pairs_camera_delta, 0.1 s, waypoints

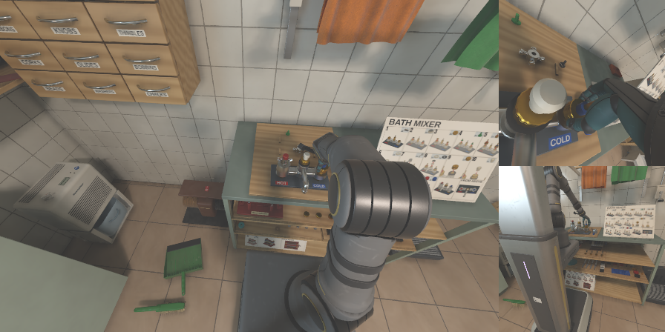R 286 3 711, -2 64 77, 74 -51 44, 34, tips 14 16 104, 17 62 105, 3 62 105. Base. Camera 1405, 0 -64 -77

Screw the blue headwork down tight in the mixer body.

position x=+1 y=-1 z=+1 rotation rx=+0.1 ry=+28.2 rz=+33.1 grip=-14 thumb thumb_x=+4 thumb_y=+28 thumb_z=-9 index index_x=+0 index_y=-18 index_z=-4 middle middle_x=+0 middle_y=-9 middle_z=-2 | base forward=+0 left=+0 turn_left=+0.1
